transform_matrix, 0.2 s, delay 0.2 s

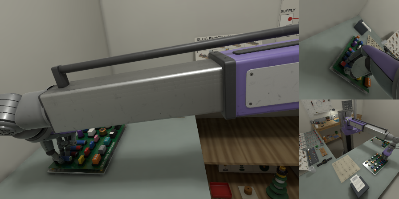R 816 133 41, 1 0 -100, 26 -97 0, 9, tips 15 38 123, 24 62 122, 6 61 123, -8 29 64, -17 31 56. Base. Camera 380 432 376, 37 -85 -38, -93 -36 -10
matrix: 0.965 0.261 0.008 0.816 0.261 -0.965 -0.001 0.133 0.007 0.003 -1.000 0.041; gripper: 0.009; thumb: 0.015 0.038 0.123; index: 0.024 0.062 0.122; middle: 0.006 0.061 0.123; ring: -0.008 0.029 0.064; little: -0.017 0.031 0.056
base: 0.000 0.000 0.000

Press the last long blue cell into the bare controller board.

matrix: 0.966 0.259 0.008 0.815 0.259 -0.966 -0.001 0.133 0.008 0.003 -1.000 0.035; gripper: 0.000; thumb: 0.014 0.050 0.118; index: 0.023 0.059 0.122; middle: 0.006 0.053 0.119; ring: -0.008 0.029 0.063; little: -0.017 0.031 0.057
